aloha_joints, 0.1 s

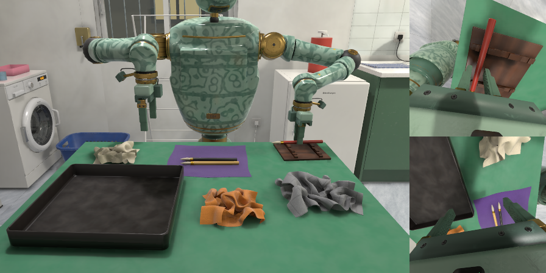R joints 102 36 -89 91 130 -114 2, 538 -184 177, -1 -1 -100, -100 0 1, 110. L joints 22 82 -38 138 95 -95 0, 305 336 34, 0 -1 -100, 99 13 0, 26. Torso joints 282. Base. Camera 1461 57 479, -93 -7 -36, -7 100 -1
[0.389, 1.430, -0.659, 2.405, 1.655, -1.655, -0.007, 0.24, 1.778, 0.624, -1.547, 1.580, 2.266, -1.996, 0.043, 1.00, 0.282, 0.000, 0.000, 0.000]

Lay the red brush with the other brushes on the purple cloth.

[0.383, 1.421, -0.665, 2.397, 1.638, -1.650, -0.010, 0.24, 1.777, 0.624, -1.547, 1.580, 2.266, -1.996, 0.043, 1.00, 0.282, 0.000, 0.000, 0.000]
